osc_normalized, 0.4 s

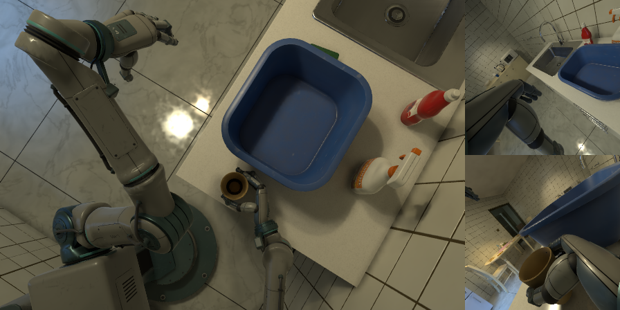R 440 204 77, -68 69 -26, 71 70 0, 63, tips 15 8 122, 21 89 123, 4 82 123, -12 82 120, -28 82 106. L 354 479 379, 0 0 -100, -90 -43 0, 93, tips 15 10 122, 21 -103 119, 4 -105 123, -13 -106 119, -28 -102 98. Camera 437 173 1033, 3 11 -99, 96 -28 -1

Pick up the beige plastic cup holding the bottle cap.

[-0.093, -0.095, 0.423, 0.011, -0.062, -0.031, -0.03, 0.000, 0.000, 0.000, 0.000, 0.000, 0.000, 0.000, 0.000, 0.000, 0.000, 0.000, 0.000, 0.000, 0.000, 0.000, 0.000, 0.000, 0.000, 0.000, 0.000, 0.000, -1.00, 0.000, 0.000, 0.000, 0.000, 0.000, 0.000, 0.000, 0.000, 0.000, 0.000, 0.000, 0.000, 0.000, 0.000, 0.000]
